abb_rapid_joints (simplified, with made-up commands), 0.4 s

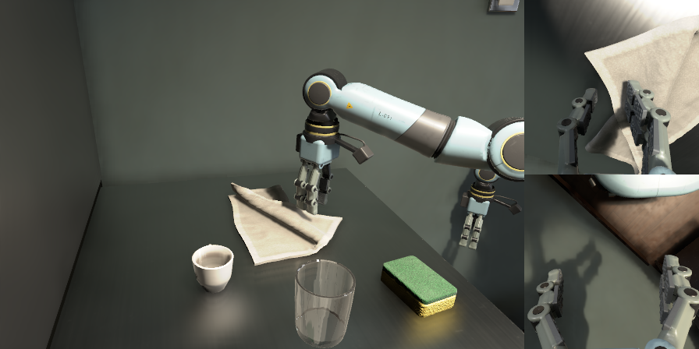R joints -9 -9 83 -9 -73 1, 288 -177 658, 0 0 -100, 0 100 0, 104. L joints 40 17 66 13 -106 -20, 569 386 944, 1 1 -100, 22 98 1, 36. Torso joints 543. Camera 286 1052 1322, 48 -78 -40, -85 -53 2
T_ROB_R: MoveAbsJ [-9.5,-9.1,83.5,-9.3,-73.4,1.1], v10, fine, tool0;
T_ROB_R: g_MoveTo 104.0;
T_ROB_L: MoveAbsJ [40.5,16.6,65.8,12.7,-105.7,-19.9], v10, fine, tool0;
T_ROB_L: g_MoveTo 36.3;
Set_torso [543.1];

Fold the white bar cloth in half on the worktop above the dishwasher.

T_ROB_L: MoveAbsJ [39.3,17.0,67.2,13.2,-105.8,-19.8], v20, fine, tool0;
T_ROB_L: g_MoveTo 36.2;
